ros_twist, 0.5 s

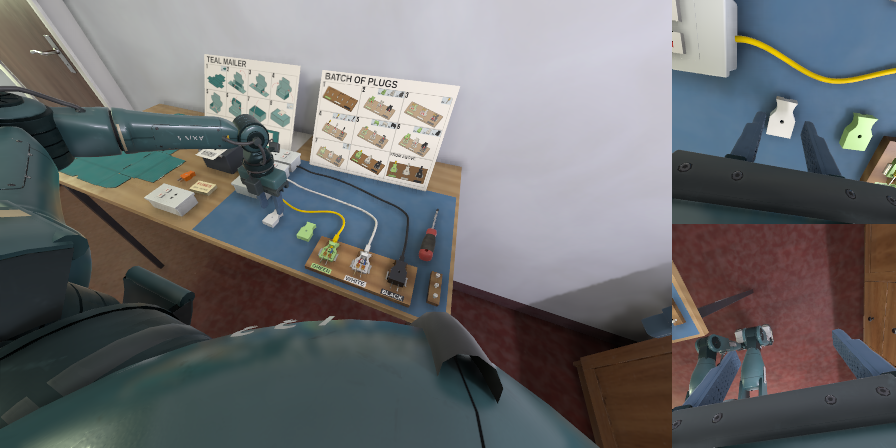R 329 -350 201, 0 0 -100, 0 -100 0, 110. L 443 366 48, 0 0 -100, -7 -100 0, 43. Base. Head 23 49. Camera 101 31 480, 61 26 -75, 39 -92 0

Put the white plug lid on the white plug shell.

right_twist: {linear: {x: 0.000, y: 0.000, z: 0.000}, angular: {x: 0.00, y: 0.00, z: 0.00}}
right_gripper: {position: 0.110}
left_twist: {linear: {x: 0.001, y: 0.004, z: -0.013}, angular: {x: 0.00, y: 0.00, z: 0.00}}
left_gripper: {position: 0.043}
cmd_vel: {linear: {x: 0.000, y: 0.000}, angular: {z: 0.000}}
head: {pan: 0.00, tilt: 0.00}
